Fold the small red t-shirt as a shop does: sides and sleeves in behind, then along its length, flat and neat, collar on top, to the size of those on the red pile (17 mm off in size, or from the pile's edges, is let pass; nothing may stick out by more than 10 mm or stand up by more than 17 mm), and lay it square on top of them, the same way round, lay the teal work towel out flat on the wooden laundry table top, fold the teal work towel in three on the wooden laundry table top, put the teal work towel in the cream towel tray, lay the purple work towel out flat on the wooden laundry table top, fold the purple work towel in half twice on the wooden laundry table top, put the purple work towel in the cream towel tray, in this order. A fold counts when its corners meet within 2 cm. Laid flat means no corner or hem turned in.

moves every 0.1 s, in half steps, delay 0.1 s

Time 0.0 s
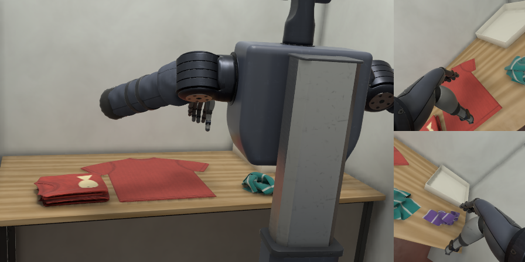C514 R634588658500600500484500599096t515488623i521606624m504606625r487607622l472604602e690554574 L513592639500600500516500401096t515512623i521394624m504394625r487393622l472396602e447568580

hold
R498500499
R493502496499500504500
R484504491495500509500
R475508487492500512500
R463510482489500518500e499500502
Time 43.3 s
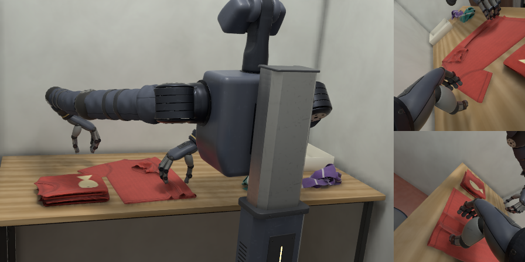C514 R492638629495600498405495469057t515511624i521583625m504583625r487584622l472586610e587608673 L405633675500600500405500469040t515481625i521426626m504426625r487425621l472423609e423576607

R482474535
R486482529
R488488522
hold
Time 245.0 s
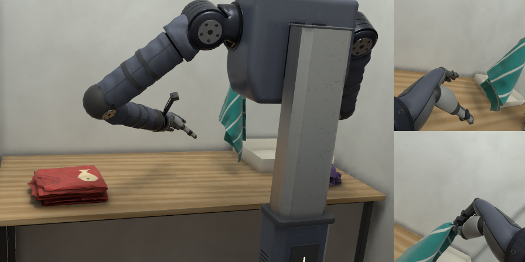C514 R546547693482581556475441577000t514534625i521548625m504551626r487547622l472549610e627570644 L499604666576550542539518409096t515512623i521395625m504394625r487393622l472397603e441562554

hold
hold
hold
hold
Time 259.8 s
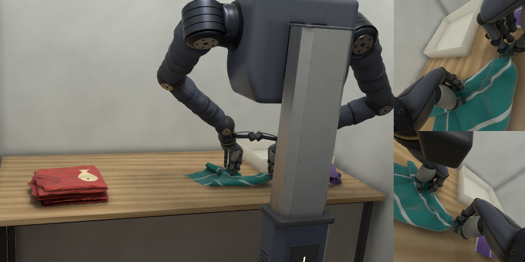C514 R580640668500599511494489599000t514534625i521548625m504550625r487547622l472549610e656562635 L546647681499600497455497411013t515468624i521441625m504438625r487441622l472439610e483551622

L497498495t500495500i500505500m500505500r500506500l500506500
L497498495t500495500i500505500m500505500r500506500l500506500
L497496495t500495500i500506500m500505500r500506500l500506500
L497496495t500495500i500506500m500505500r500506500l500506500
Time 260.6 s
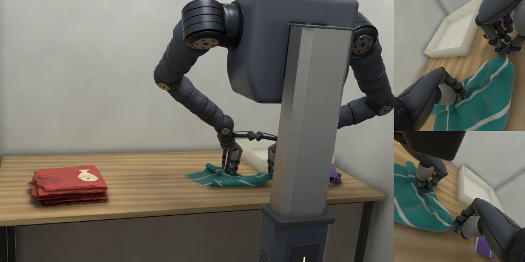C514 R580640668500599511494489599000t514534625i521548625m504550625r487547622l472549610e656562635 L545646680499600497455497411000t514463626i522450626m504449626r487453622l472450610e481551622

Lt501489497i499506498m500501499
Lt502483495i499508497m500501498
Lt502479493i499510496m501502497
Lm501503498
hold
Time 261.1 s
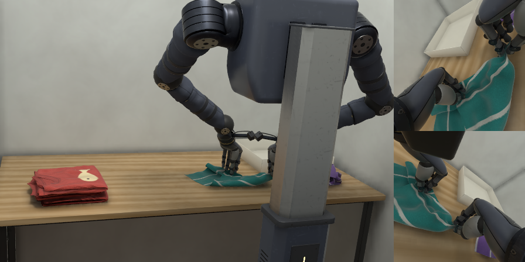C514 R580640668500599511494489599000t514534625i521548625m504550625r487547622l472549610e656562635 L545646680499600497455497411000t514461626i523449626m504449625r487453622l472450610e481551622

hold
R500496500499500502500 L499498498
R498492499499498502500 L497492497
R496486499499496502500 L493484496500498500500
R492478498499496502500 L489478495501494498500
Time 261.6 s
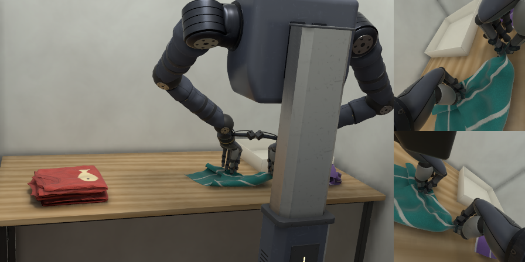C514 R580638668498599510493490599000t514534625i521548625m504550625r487547622l472549610e657561635 L545644679499600497456497410000t514461626i523449626m504449625r487453622l472450610e479550622

R490470499499494504500e507484512 L484470491501492496500e468484497
R488464499497492503500 L480462488499492496500e460478495
R486458498496492505500 L476454487499490496500e455478492
R484452500496490505500 L475448487499488496500
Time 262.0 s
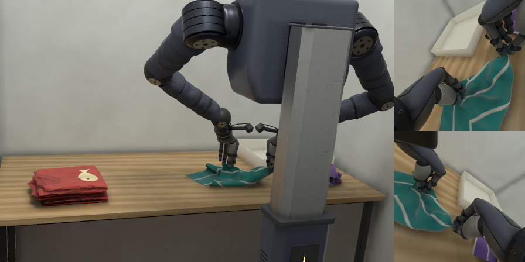C514 R577631668495600509488491599000t514534625i521548625m504550625r487547622l472549610e659557637 L541636677502600497462498408000t514461626i523449626m504449625r487453622l472450610e471547620

R484450498496488505500 L476446483499488496500
R484448498496488505500 L476444483499488496500
R484448498496490505500 L474446482499488496500
R482448499498490508500 L473446484499488496500
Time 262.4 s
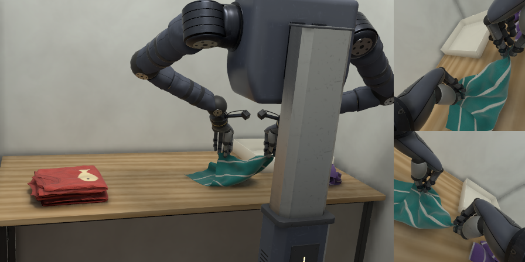C514 R574621667491599506481493598000t514534625i521548625m504550625r487547622l472549610e661554639 L536626674505600497469499405000t514461626i523449626m504449625r487453622l472451610e463543618

R482450499498490506500 L474446482500488494500e459472483
R482450497497492503500 L476446483502488494500
R482450497497494503500 L476446483501488496500
R482450499497492503500e497480518 L476446481499488496500
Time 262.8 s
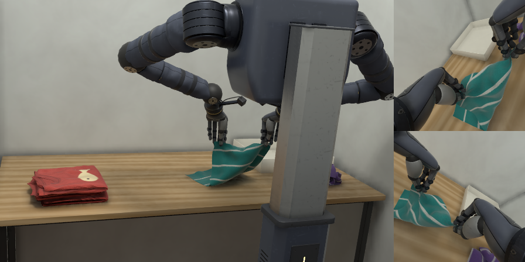C514 R569609667487599503475493597000t514534625i521548625m504550625r487547622l472549610e662549641 L530613670510600499479501402000t514461626i523450626m504449625r487453622l472451610e452537612

R480450499497492503500e495480519 L476446481499488496500
R480448499497494503500e495482517 L476446481501488496500
R482450497498494501500 L476446481501488496500
R480450497499492502500 L477446479499488496500
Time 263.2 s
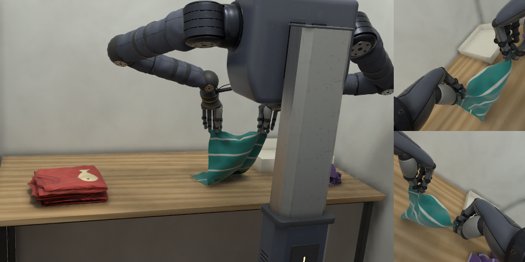C514 R565598666485599501470495595000t514534625i521548625m504550625r487547622l472549610e661545645 L525601666513599501488502401000t514461626i523450626m504449625r487453622l472451610e445532607

R480450497499492504500 L479446480499488496500e474472481
R480450499497494503500 L479446480501488496500e474470481
R482448499497494503500 L477446479501486496500
R480450499497494503500 L477446477499486496500
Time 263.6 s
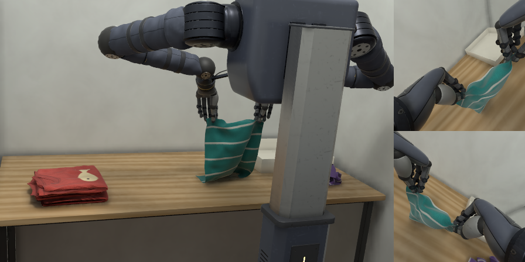C514 R561587666482598498465495594000t514534625i521548625m504550625r487547622l472549610e659542649 L520589662516599503498503400000t514461626i523450626m504449625r487453622l472451610e439526602

R478450498497494503500 L479444478499488496500
R478450496497492503500 L479446478501488496500
R480450499499492502500e486478521 L479446478501488496500
R482452499499494502500 L479448478501488496500
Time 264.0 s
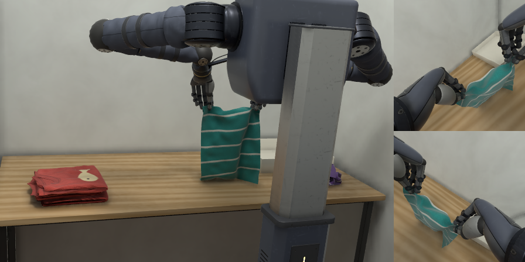C514 R556576665480598496460496592000t514534625i521548625m504550625r487547622l472549610e656538653 L515577657519598505508504400000t514461626i523450626m504449625r487453622l472451610e434522597

R482456499497494503500 L481452480499488496500
R484462498497494503500 L484460481499490498500e486472484
R488470499 L488466484501492498500
R490476499499498502500 L491474489501494498500
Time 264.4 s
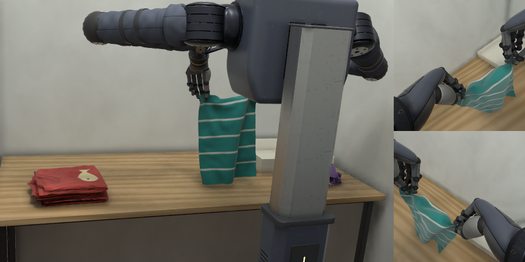C514 R553568665479598494457496590000t514534625i521548625m504550625r487547622l472549610e654536655 L512569653521598507515503401000t514461626i523450626m504449625r487453622l472451610e432517593

R492484500 L496482493
R496490501500498500500 L497490497
L498496499
L500498500500498500500
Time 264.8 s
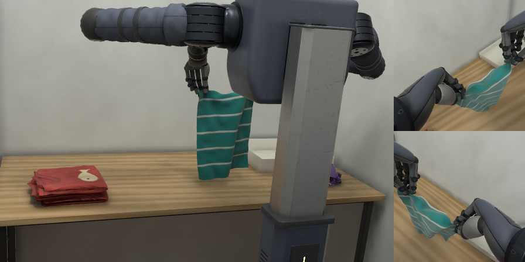C514 R551565665478597494456496590000t514534625i521548625m504550625r487547622l472549610e652535657 L511565652522597507517503402000t514461626i523450626m504449625r487453622l472451610e430515591

hold
hold
hold
hold
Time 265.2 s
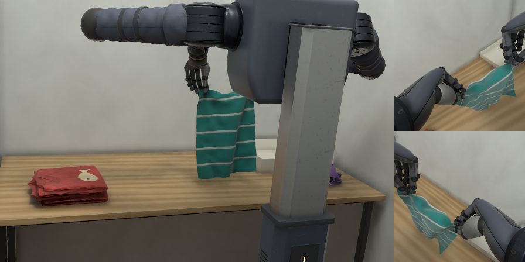C514 R551565665478597494456496590000t514534625i521548625m504550625r487547622l472549610e652535657 L511565652522597507518503402000t514461626i523450626m504449625r487453622l472451610e430515592

hold
hold
hold
hold
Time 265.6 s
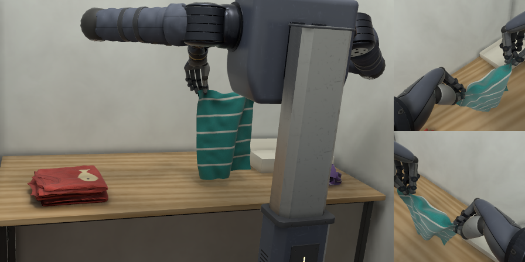C514 R551565665478597493456496590000t514534625i521548625m504550625r487547622l472549610e652535657 L511565652522597507518503402000t514461626i523450626m504449625r487453622l472451610e430515592

hold
hold
hold
hold
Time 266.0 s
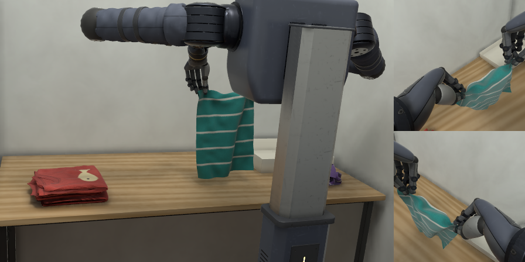C514 R551565665478597493456496590000t514534625i521548625m504550625r487547622l472549610e652535657 L511565652522597507518503402000t514461626i523450626m504449625r487453622l472451610e430515592

hold
hold
hold
hold
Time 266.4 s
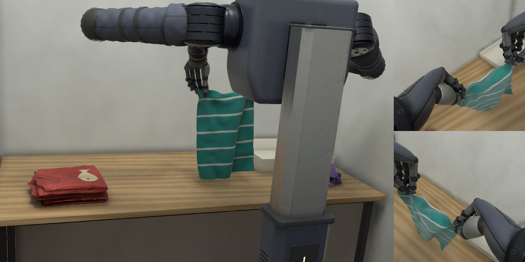C514 R551565665478597494456496590000t514534625i521548625m504550625r487547622l472549610e652535657 L511565652522597507518503402000t514461626i523450626m504449625r487453622l472451610e430515592

hold
hold
hold
hold
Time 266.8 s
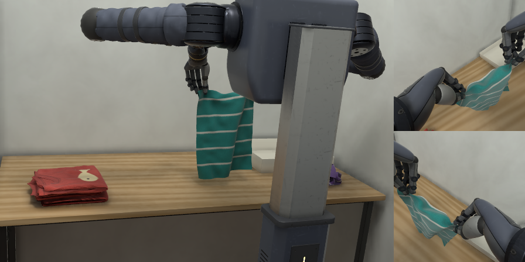C514 R551565665478597494456496590000t514534625i521548625m504550625r487547622l472549610e652535657 L511565652522597507518503402000t514461626i523450626m504449625r487453622l472451610e430515592

hold
hold
hold
hold
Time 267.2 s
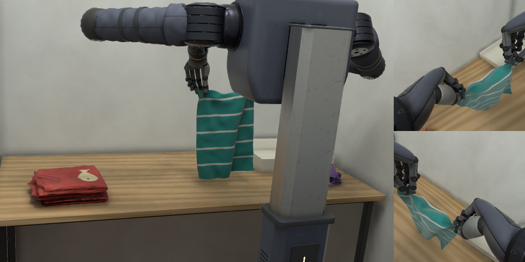C514 R551565665478597494456496590000t514534625i521548625m504550625r487547622l472549610e652535657 L511565652522597507518503402000t514461626i523450626m504449625r487453622l472451610e430515592

hold
hold
hold
hold
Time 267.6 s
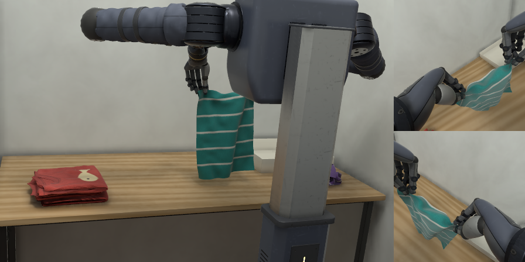C514 R551565665478597494456496590000t514534625i521548625m504550625r487547622l472549610e652535657 L511565652522597507518503402000t514461626i523450626m504449625r487453622l472451610e430515592

hold
hold
hold
hold
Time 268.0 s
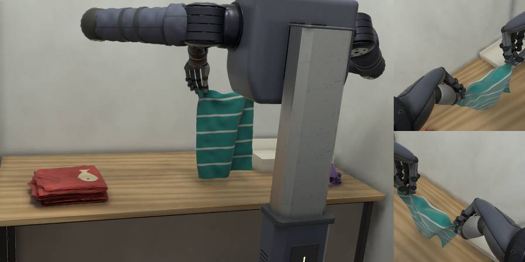C514 R551565665478597494456496590000t514534625i521548625m504550625r487547622l472549610e652535657 L511565652522597507518503402000t514461626i523450626m504449625r487453622l472451610e430515592

hold
hold
hold
hold
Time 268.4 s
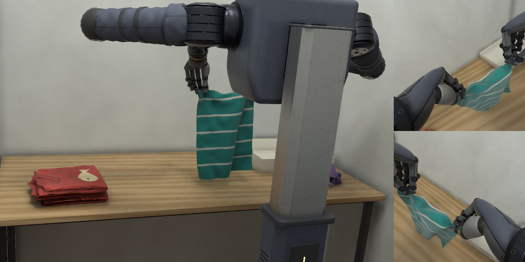C514 R551565665478597494456496590000t514534625i521548625m504550625r487547622l472549610e652535657 L511565652522597507518503402000t514461626i523450626m504449625r487453622l472451610e430515592

hold
hold
hold
hold
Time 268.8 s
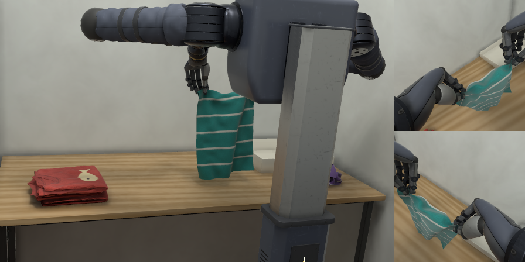C514 R551565665478597494456496590000t514534625i521548625m504550625r487547622l472549610e652535657 L511565652522597507518503402000t514461626i523450626m504449625r487453622l472451610e430515592

hold
hold
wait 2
R501504498 L501504498
R501510496 L499510498
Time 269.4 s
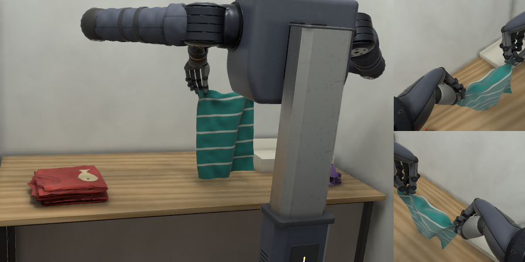C514 R551566665478597493456496590000t514534625i521548625m504550625r487547622l472549610e652535657 L511566652522597507518503402000t514461626i523450626m504449625r487453622l472451610e430515592

R503518497499502498500 L499518496498498501500
R503526497499504496500 L499526496495498503500
R502534499497504495500 L501536496495496503500
R502540501497504495500 L498542499495496503500
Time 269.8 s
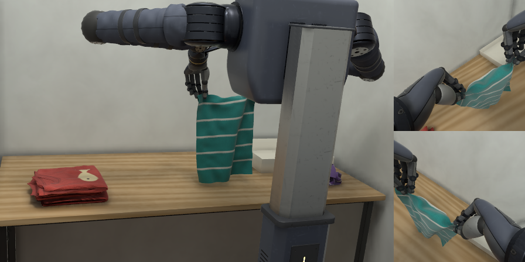C514 R552570664480598493457498590000t514534625i521548625m504550625r487547622l472549610e652537657 L511570651520598505519502402000t514461626i523450626m504449625r487453622l472451610e431517592

R499542510499502496500 L494542509
R496540522e501508496 L490538520499498502500
R491536535e496504499 L487538534
R488534544500502500500e491506502 L484536543
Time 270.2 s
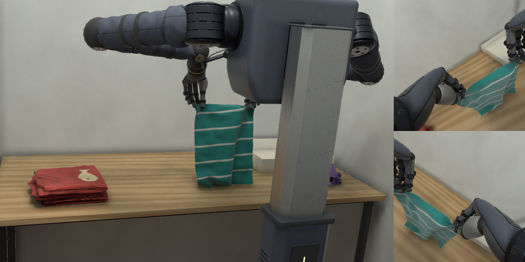C514 R552579668483598492459500591000t514534625i521548625m504550625r487547622l472549610e651540656 L509579654519598504521500402000t514461626i523450626m504449625r487453622l472451610e432522593

R486538544 L484536543
R487538542502500501500 L485536541e506512508
R488538538 L486538538502500501500e508510510
R488538536 L488538536504500501500
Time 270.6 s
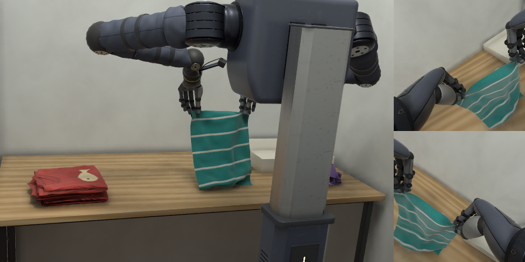C514 R548588678483598493459500591000t514534625i521548625m504550625r487547622l472549610e648542656 L506588664518598504521500402000t514461626i523450626m504449625r487453622l472451610e434525596

R488538536503500503500 L489538534
R488538536 L488538536
R488538536 L488538536502500501500
R488538538504500501500 L488538536504500501500
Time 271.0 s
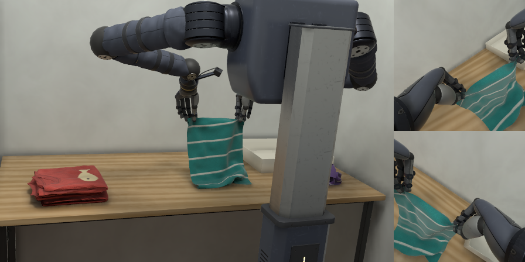C514 R546596685482598494459498591000t514534625i521548625m504550625r487547622l472549610e646545656 L503595671518598505521501402000t514461626i523450626m504449625r487453622l472451610e436528597

R488538538 L488538538
R488536536 L488538538e515514514
R488536536 L488536538502500501500e516512517
R488536538 L486536538504500501500e517514515
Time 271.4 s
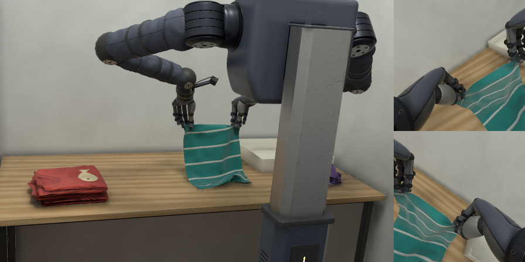C514 R543605694481598495459497591000t514534625i521548625m504550625r487547622l472549610e641549656 L500605681518598507521503402000t514461626i523450626m504449625r487453622l472451610e440532601

R487536540502502501500 L488536538e519518515
R488536538 L488536538e520516518
R489534534502500501500 L488534536e520514518
R491528535 L489530532e519514515
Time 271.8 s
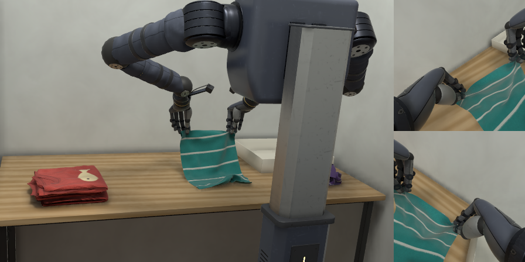C514 R540613703481598496459496591000t514534625i521548625m504550625r487547622l472549610e635551657 L498613689518598508521504402000t514461626i523450626m504449625r487453622l472451610e444536605

R492522529 L491522526e516514511
R494518521501500502500 L492518521502500501500e514510510
R494512513 L494510515e509504506
R498508508 L498506508e505504504
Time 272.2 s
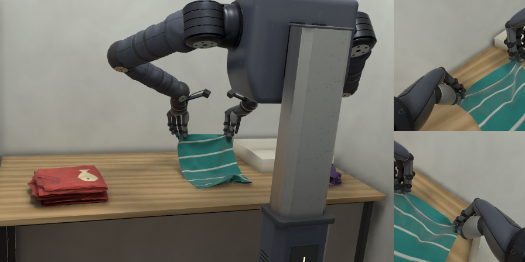C514 R539617708480598496459495591000t514534625i521548625m504550625r487547622l472549610e631552658 L496617694517598508520505402000t514461626i523450626m504449625r487453622l472451610e447537607

L499502504e503502503
hold
hold
R500500500
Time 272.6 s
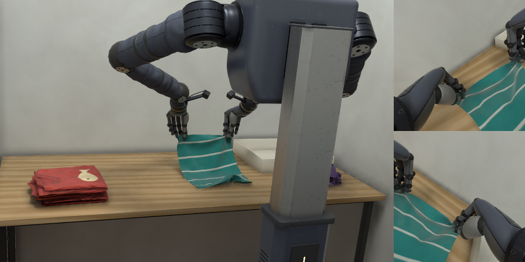C514 R538617708480598497459495591000t514534625i521548625m504550625r487547622l472549610e631552658 L496617694517598509521505402000t514461626i523450626m504449625r487453622l472451610e448538608

hold
R500506500e499504502 L500506500e500506500
R500520500e499516502 L500520500e500520500
R500534500e499532502 L501536498e500536500
R500546500e498544499 L500548500e501546498
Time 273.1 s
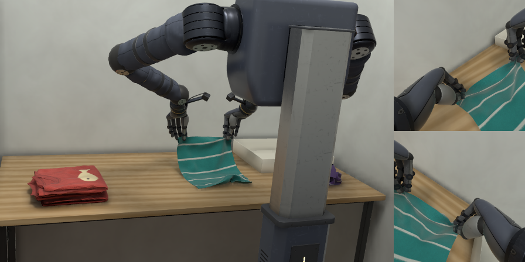C514 R539620708480598497459495591000t514534625i521548625m504550625r487547622l472549610e631554658 L496620694517598509521505402000t514461626i523450626m504449625r487453622l472451610e448540608

R500552500e497548497 L500554500e502550499
R500548500e498544499 L500546500e502544501
R500542500e498542499 L500540500e500542500
R500538500e500540500 L500536500e498540499
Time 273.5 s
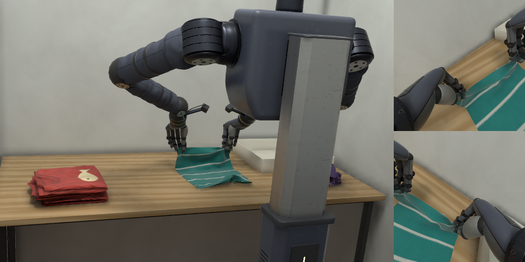C514 R538631708480598497459495591000t514534625i521548625m504550625r487547622l472549610e631563657 L496631694517598509521505402000t514461626i523450626m504449625r487453622l472451610e448550608

R501540498e500542500 L501540498e500540500
R500538500e500540500 L500540500e500540500
R500536500e500538500 L500538500e500538500
R500528500e501534502 L500528500e496532499
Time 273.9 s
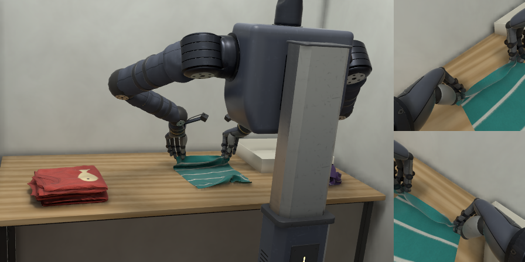C514 R539640708480598497459495591000t514534625i521548625m504550625r487547622l472549610e631572657 L496640694517598509521505402000t514461626i523450626m504449625r487453622l472451610e448558608

Re503520503 L500512500e496518501
Le498504501
hold
hold
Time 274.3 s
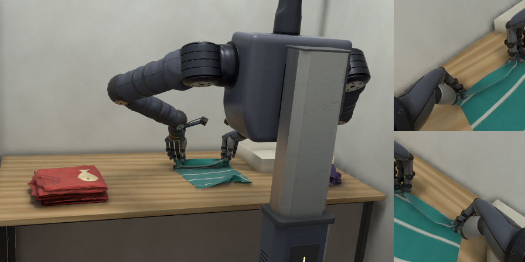C514 R538642708480598497459495591000t514534625i521548625m504550625r487547622l472549610e631577658 L496642694517598509521505402000t514461626i523450626m504449625r487453622l472451610e448563608

hold
hold
B501500500
B508500500
B522500499
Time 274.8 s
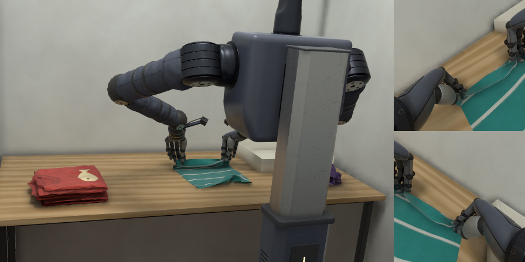C514 R538642708480598497459495591000t514534625i521548625m504550625r487547622l472549610e631577658 L496642694517598509521505402000t514461626i523450626m504449625r487453622l472451610e448563608

B533500499
B533500500
L498506506 B523500500
hold
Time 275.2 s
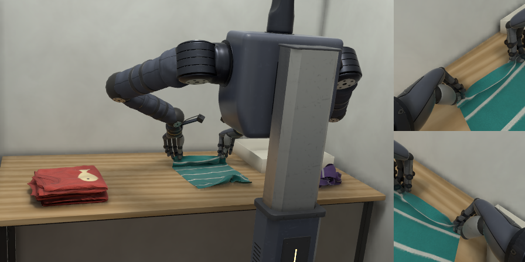C514 R534643722480598496459495591000t514534625i521548625m504550625r487547622l472549610e627577671 L491643708517598508521504402000t514461626i523450626m504449625r487453622l472451610e443563621

hold
hold
hold
hold
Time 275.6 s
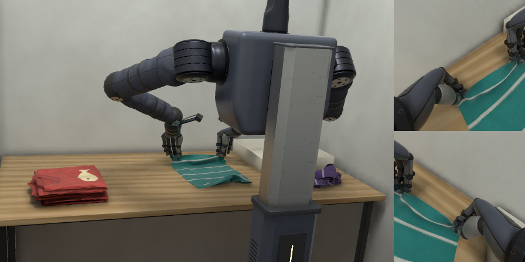C514 R535641720480598497459494591000t514534625i521548625m504550625r487547622l472549610e627577671 L492641706517598509520505402000t514461626i523450626m504449625r487453622l472451610e443563621

hold
hold
hold
R502494492
